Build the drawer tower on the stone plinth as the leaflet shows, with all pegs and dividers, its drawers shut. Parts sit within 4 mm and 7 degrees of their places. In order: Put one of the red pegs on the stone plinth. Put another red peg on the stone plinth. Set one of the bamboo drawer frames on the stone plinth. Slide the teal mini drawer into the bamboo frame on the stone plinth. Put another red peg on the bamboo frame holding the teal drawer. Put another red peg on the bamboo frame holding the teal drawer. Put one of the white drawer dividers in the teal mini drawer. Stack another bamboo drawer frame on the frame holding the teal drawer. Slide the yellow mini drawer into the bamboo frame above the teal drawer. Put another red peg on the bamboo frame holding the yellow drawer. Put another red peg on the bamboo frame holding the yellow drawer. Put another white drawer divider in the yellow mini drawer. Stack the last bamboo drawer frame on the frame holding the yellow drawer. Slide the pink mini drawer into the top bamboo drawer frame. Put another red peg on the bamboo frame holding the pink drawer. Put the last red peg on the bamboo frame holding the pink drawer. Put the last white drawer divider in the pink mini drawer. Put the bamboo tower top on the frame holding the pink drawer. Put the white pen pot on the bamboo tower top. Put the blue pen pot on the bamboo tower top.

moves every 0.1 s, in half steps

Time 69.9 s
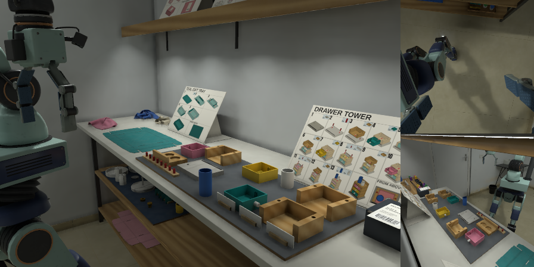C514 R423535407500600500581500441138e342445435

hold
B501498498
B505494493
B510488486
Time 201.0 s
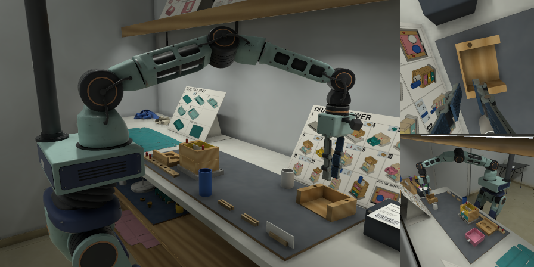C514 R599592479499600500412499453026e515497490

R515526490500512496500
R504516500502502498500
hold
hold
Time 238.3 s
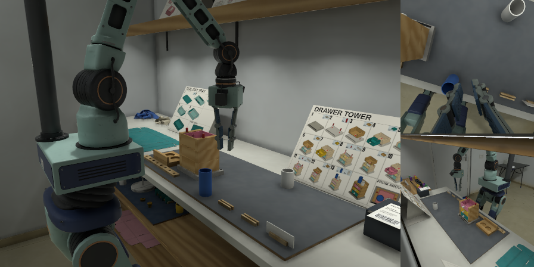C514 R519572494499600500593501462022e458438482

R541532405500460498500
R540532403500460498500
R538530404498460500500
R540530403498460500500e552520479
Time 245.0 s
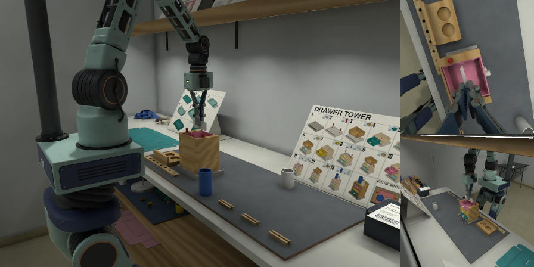C514 R497564552500600500584500554002e455441495

hold
hold
R498516500
R498530500500500502500
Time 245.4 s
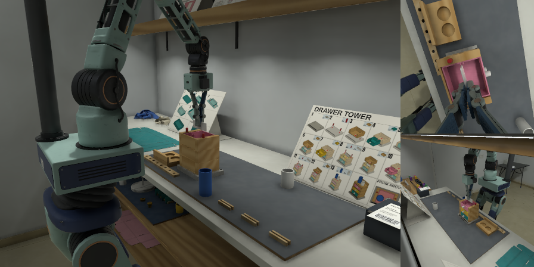C514 R497565552500600500584500554002e455442496

R498530500
R500522500
R498518500502500502500
R498518500
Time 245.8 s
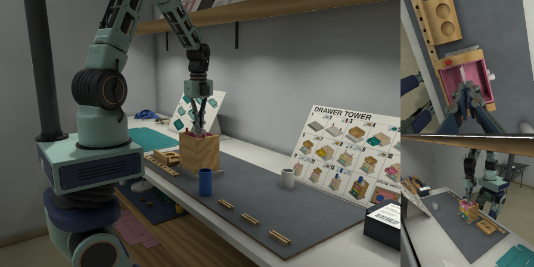C514 R497571552499600500584501554002e458443498

R500522500
R500528500
R500530500
R502526500
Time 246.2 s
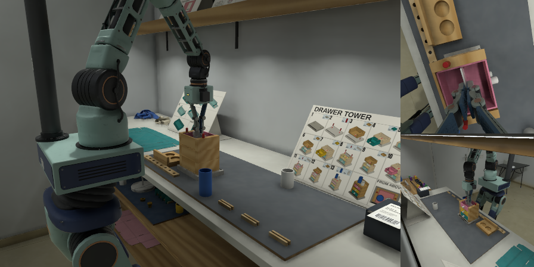C514 R497577552498600501584501554002e460445501

R500514500
R500504500
hold
hold
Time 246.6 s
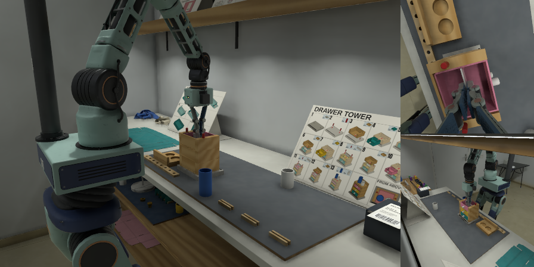C514 R497578552499600500584501554002e460446502

R500502500500500500511
hold
hold
hold
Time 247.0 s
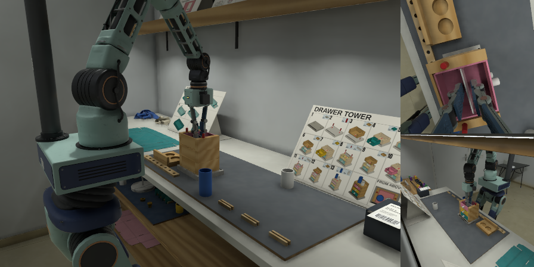C514 R497578552499600500584501554017e460446502

hold
hold
hold
R500480500
